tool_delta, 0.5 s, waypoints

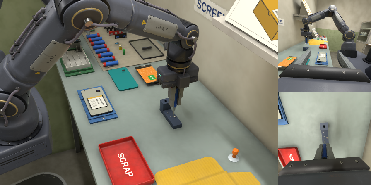R 115 553 741, 0 100 0, 93 0 36, 12. L -236 477 1053, 37 0 -93, -93 0 -37, 94. Base. Camera 640, 1 58 82, 100 -1 0

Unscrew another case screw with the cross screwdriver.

R500499508500500500488 L500500500 B500500500
